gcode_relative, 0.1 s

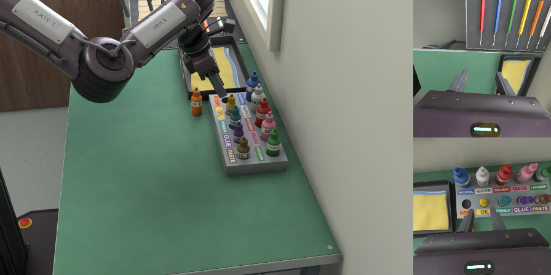R 555 -47 906, 42 0 -91, 2 -100 1, 35. L 373 332 950, 21 -1 -98, 98 0 21, 60. Base. Camera 383 -1126 1610, 10 78 -62, 99 -13 -1

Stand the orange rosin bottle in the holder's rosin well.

T1 G91 G1 X-8.9 Y5.4 Z3.2 A0.1 B0.0 C0.8 S45.7
